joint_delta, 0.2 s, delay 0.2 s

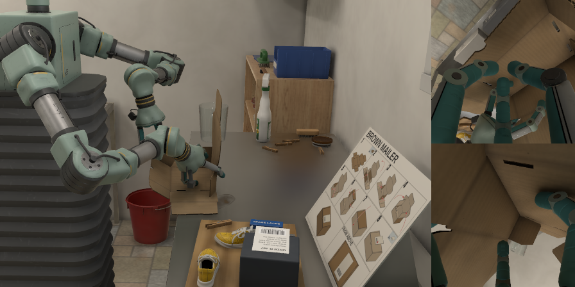R joints 34 33 -57 105 58 -52 -76, 519 -28 930, 46 64 -61, -82 57 -3, 92, tips 0 -56 146, 43 26 147, -48 28 147. L joints 70 19 -94 130 97 -121 48, 363 32 977, 24 -2 -97, 21 98 4, 14, tips 0 15 147, 13 -7 147, -13 -8 147. Torso joints 498. Base. Camera 532 -1518 1487, 1 95 -30, 100 0 2

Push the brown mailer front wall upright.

R491497502496483508495514t500501500i522503499m499500500 L506453455526525458503501t500500500i500500500m500500500 B500500500
